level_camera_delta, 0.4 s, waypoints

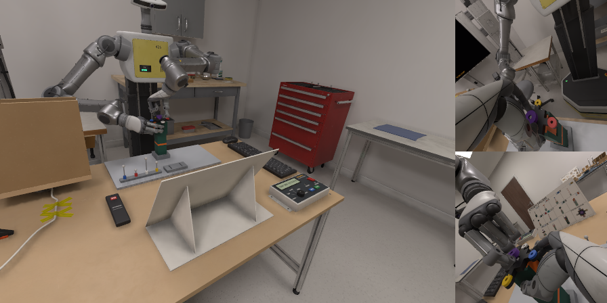R -305 378 1050, 76 31 57, 60 0 -80, 39, tips 14 22 134, 26 77 135, 7 77 135, -11 47 60. L -302 330 1054, 1 100 0, 95 -1 -30, 14, tips 16 -30 122, 18 -71 124, 7 -48 68, -12 -47 60. Base. Camera 557, 4 42 91, 100 -10 0

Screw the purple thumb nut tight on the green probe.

R501500500500500500485t501531491i498484496m499486495r500500500 L502499500499404500503t500502500i500497500m500500500r500500500 B500500500
